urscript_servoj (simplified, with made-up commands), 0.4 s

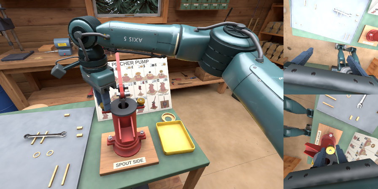R joints 107 5 -91 77 -74 95 -50, 458 37 248, 0 -1 -100, 85 53 0, 33. L joints 0 126 23 98 130 -103 20, 346 388 397, 0 0 -100, 0 -100 0, 110. Torso joints 410. Base. Head -11 34. Camera 116 -17 506, 81 -16 -57, -20 -98 0
right: servoj([1.8753, 0.0946, -1.5936, 1.3412, -1.2839, 1.6563, -0.8759])
right: rq_move(179)
left: servoj([-0.0051, 2.2070, 0.3971, 1.7056, 2.2739, -1.7970, 0.3529])
left: rq_move(0)
set_torso([0.410])
set_base([0.000, 0.000, 0.0000])
set_head([-0.1994, 0.6015])

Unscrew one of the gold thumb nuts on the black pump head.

right: servoj([1.9413, 0.0887, -1.6809, 1.3362, -1.2019, 1.6002, 0.0094])
left: servoj([-0.0052, 2.2090, 0.3986, 1.7025, 2.2759, -1.7991, 0.3518])
set_torso([0.409])
set_base([0.000, 0.000, 0.0001])
set_head([-0.1983, 0.6005])
